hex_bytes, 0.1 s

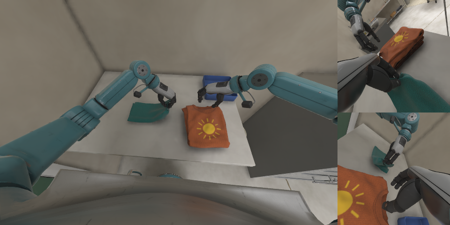R 184 420 338, -7 100 4, -87 -8 49, 50, tips 15 14 125, 21 80 126, 4 79 126. L -10 464 356, 0 100 0, -100 0 8, 2, tips 16 -40 123, 21 -58 126, 5 -57 125. Base. Head 5 56. Camera 1402, 0 83 56, 100 0 0

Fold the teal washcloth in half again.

80080080080080080079C8008008008008008008008008008058497E58387FC800FFF800800800800800800800800800800800800800800
